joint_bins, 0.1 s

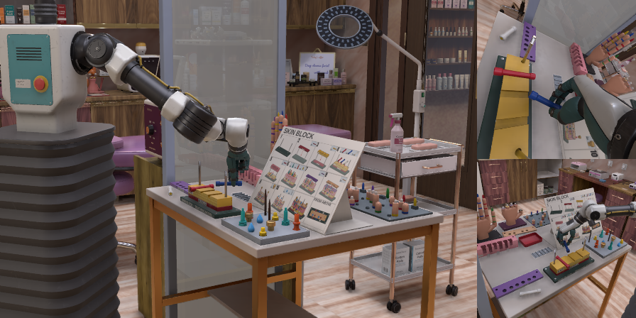R joints -16 57 104 59 -45 -7, 395 -443 88, 1 0 -100, 96 29 0, 10, tips 15 34 124, 25 57 126, 7 59 125, -10 43 55, -22 42 51. Torso joints 438. Base. Camera -1681 -1116 588, 94 30 -19, 30 -95 0

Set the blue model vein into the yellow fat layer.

127 130 132 138 126 113 0 128 128 128 128 128 128 128 128 128 128 128 128 128 128 128 128 128 128 128
